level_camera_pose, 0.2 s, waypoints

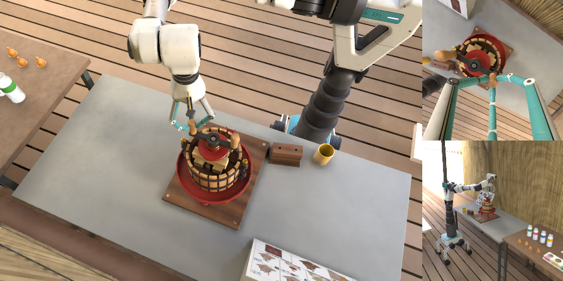R -68 725 452, 0 100 0, -93 0 37, 20, tips 0 -15 199, 15 8 200, -14 8 199. Base. Camera 1091, -2 88 48, 100 2 0
R483681363500600500407500537020t500500500i500500500m500500500 B500500500

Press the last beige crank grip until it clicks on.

R483680363501600501407500537005t500510497i487493495m514492495
